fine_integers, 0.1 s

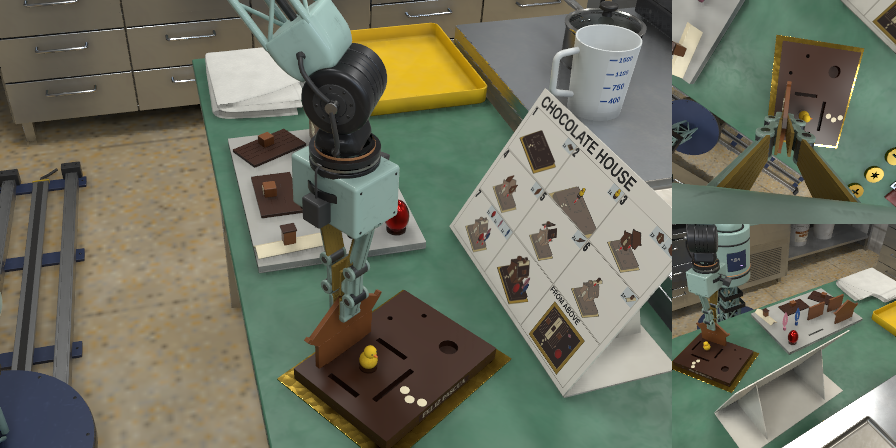R 716 -423 119, 0 -1 -100, 52 -85 1, 7. Camera 512 -1253 909, 18 78 -61, 97 -23 0
71563,-42265,11935,30155,8442,-18,679

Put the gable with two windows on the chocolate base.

71568,-42263,11833,30151,8440,-18,2307
